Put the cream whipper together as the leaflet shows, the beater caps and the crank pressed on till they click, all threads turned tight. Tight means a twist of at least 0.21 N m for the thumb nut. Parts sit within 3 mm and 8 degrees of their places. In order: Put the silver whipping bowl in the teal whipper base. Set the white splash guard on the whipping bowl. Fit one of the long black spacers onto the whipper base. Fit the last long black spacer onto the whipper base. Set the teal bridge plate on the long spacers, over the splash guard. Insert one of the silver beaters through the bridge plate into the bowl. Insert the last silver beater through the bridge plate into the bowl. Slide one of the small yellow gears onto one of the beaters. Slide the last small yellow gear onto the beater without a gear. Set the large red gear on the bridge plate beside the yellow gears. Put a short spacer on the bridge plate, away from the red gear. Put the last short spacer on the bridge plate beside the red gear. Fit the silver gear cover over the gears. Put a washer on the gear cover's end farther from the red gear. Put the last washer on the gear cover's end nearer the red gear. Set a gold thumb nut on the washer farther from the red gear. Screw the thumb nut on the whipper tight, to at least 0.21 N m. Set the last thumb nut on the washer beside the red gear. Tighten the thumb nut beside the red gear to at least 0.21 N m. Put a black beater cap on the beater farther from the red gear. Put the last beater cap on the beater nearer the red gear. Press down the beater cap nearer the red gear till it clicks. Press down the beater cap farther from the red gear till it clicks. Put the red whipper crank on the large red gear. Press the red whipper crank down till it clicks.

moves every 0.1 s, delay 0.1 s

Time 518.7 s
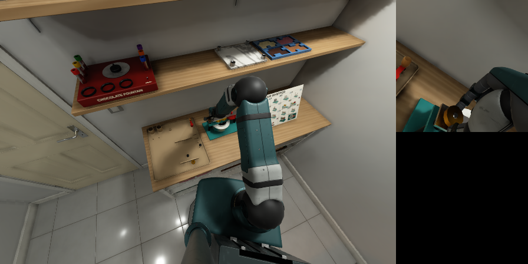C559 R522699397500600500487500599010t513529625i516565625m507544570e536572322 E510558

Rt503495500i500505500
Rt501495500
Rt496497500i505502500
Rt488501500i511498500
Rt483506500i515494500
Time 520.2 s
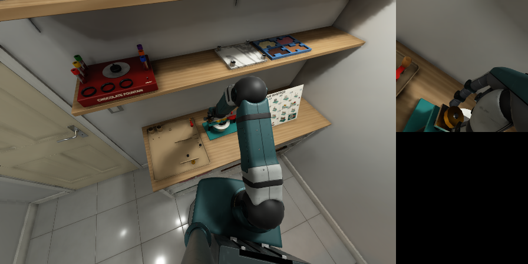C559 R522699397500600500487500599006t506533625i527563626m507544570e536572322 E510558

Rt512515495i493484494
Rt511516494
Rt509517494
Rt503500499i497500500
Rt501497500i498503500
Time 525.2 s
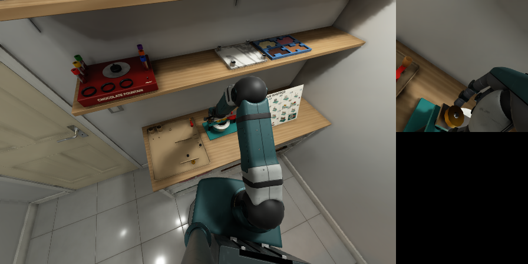C559 R522699396500600500487500599016t507525625i524569626m507544570e536572322 E510558

Rt504513499i498488497
Rt512516498i492484495
Rt514510499i491485496
hold
Rt513509498i492486495
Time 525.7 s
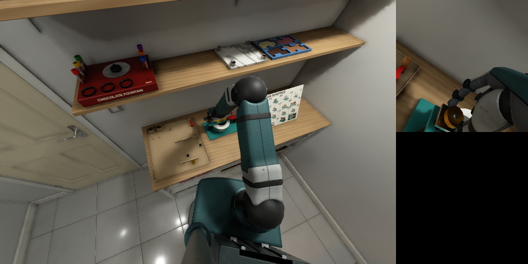C559 R522699397500600500487500599002t502536624i530562625m507544570e536572322 E510558

R500501499t513510497i492486494
Rt513511496i492485493
Rt514513495i493485493
Rt514515495i494484494
Rt513516494i495484494
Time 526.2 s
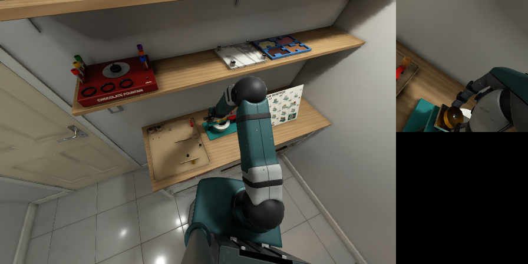C559 R522699397500600500487500599008t507531624i523564625m507544570e536572322 E510558

hold
Rt505499500i497500500
Rt504497500i499503500
Rt503495500i499505500
Rt500496500i501503500
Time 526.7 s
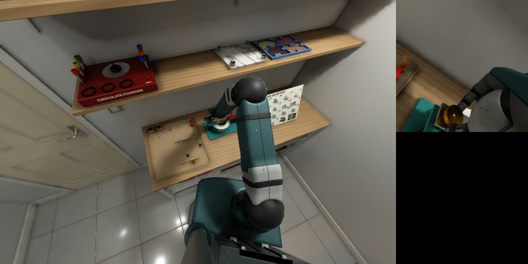C559 R522700397500600500487500599013t515527625i515567625m507544570e536572322 E510558

Rt492499500i507501500
Rt486503500i514497500
Rt484508500i516493500
Rt489509499i510492499
Rt499511499i501489498
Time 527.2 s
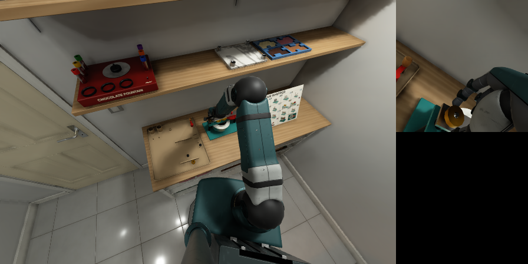C559 R522700396500600500487500599014t503527625i528567625m507544570e536572322 E510558

Rt509514498i494485496
Rt513516498i491483495
Rt513509499i492486496
Rt513508499i492487495
Rt514509497i492486494
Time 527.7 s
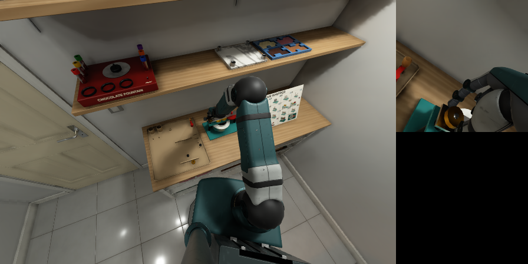C559 R522699397500600500487500599002t502536624i530561625m507544570e536572322 E510558

Ri492486494
Rt513513496i492485494
Rt513514495i493485494
Rt512516494i494484494
Rt511517494i496483494
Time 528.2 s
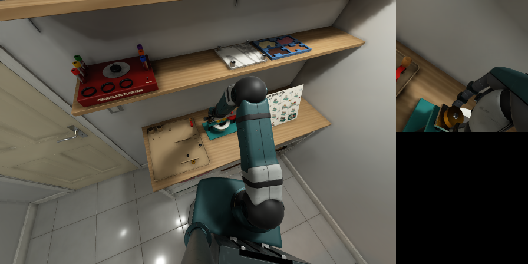C559 R522699397500600500487500599010t510530625i522565626m507544570e536572322 E510558

hold
Rt503499500i498501500
Rt501496500i499504500
Ri500504500
Rt495497499i505503499
